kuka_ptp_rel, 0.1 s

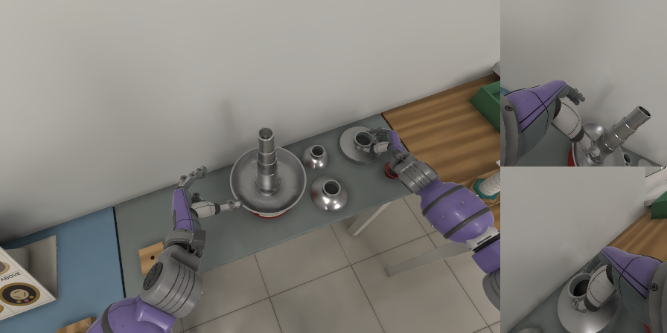R joints 100 34 -69 54 -145 25 -73, 814 -242 41, 58 57 -58, 70 -71 0, 33, tips 15 14 124, 15 80 125, 7 44 68, -10 40 60. L joints 132 69 -82 116 55 -53 120, 623 209 288, 52 -67 -53, -78 -63 3, 93, tips 15 7 124, 24 -101 125, 7 -101 125, -10 -40 66. Torso joints 283. Base. Camera 377 139 825, 47 -1 -88, -16 -98 -8

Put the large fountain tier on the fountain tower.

R: PTP_REL {A1 0.20, A2 0.19, A3 -0.01, A4 0.39, A5 0.17, A6 0.34, A7 -0.05}
R: GRIP(18.2)
R: SET_middle({middle_x 0.0, middle_y 0.0, middle_z -1.5})
L: GRIP(93.6)
